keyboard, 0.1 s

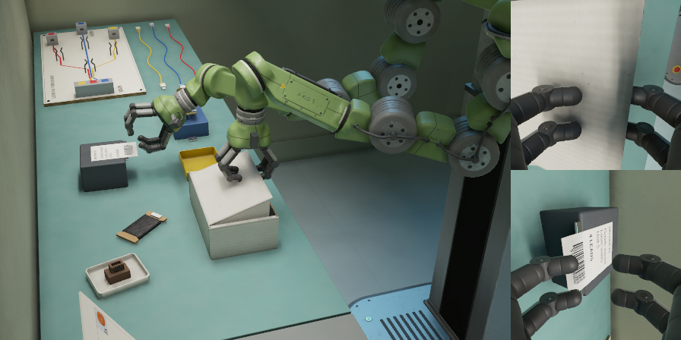R -311 783 1449, -83 53 -19, -52 -85 -12, 29, tips 18 -22 131, 18 22 131, -18 22 131, -18 -22 130. L -26 783 1254, -8 100 -2, 96 8 26, 27, tips 19 24 130, 18 -20 126, -18 -21 126, -18 24 130. Base. Camera 891, 0 52 86, 100 0 0

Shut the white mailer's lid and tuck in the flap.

R> x1 L> r3 x1 thumb 0 2 1 index 0 -2 1 middle 0 -2 1 ring 0 3 1
